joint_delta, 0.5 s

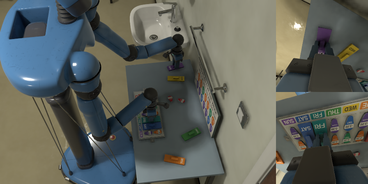R joints -30 -5 112 0 -106 -149, 355 -54 29, 0 0 -100, 0 100 0, 13. L joints 16 27 68 0 -95 -4, 577 355 21, 0 0 -100, 20 -98 0, 26. Torso joints 659. Base. Camera 243 -975 1440, 3 62 -78, 99 -10 -4

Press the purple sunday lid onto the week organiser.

R500500500500502500515 L500500502500499498482 B500500500
